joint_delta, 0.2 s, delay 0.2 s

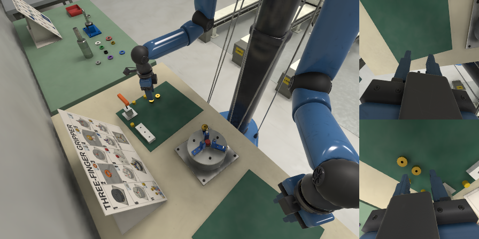R joints 8 -3 94 1 -91 -145, 413 -263 80, 0 1 -100, 69 72 0, 44. L joints 27 19 93 0 -111 -56, 490 426 223, 0 0 -100, -48 -88 0, 35. Torso joints 834. Base. Camera 730 321 763, -37 -44 -82, -72 69 -5

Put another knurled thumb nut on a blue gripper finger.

R515507449495546451500 B500500500
